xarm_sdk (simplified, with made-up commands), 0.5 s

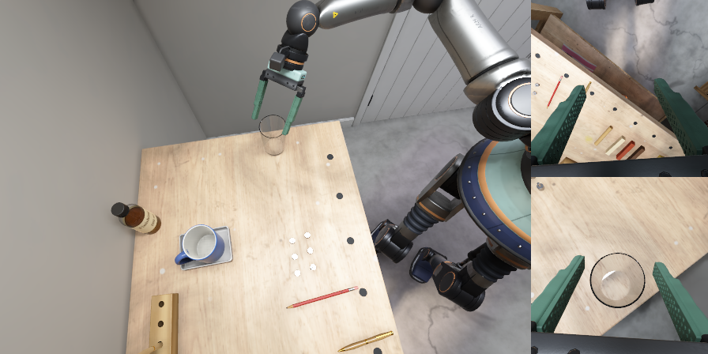R 268 -639 138, 61 5 -79, 8 -100 0, 80. L 347 -21 377, 0 0 -100, 0 100 0, 80. Camera 550 -378 689, -26 -30 -92, -62 78 -8
right.set_servo_cartesian([267.7, -639.2, 138.0, 180.0, -38.0, 4.9])
right.set_gripper_position(849)
left.set_servo_cartesian([346.8, -20.6, 377.2, -179.9, 0.0, -180.0])
left.set_gripper_position(850)

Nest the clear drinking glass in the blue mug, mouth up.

right.set_servo_cartesian([264.1, -639.6, 125.3, 180.6, -37.7, 4.3])
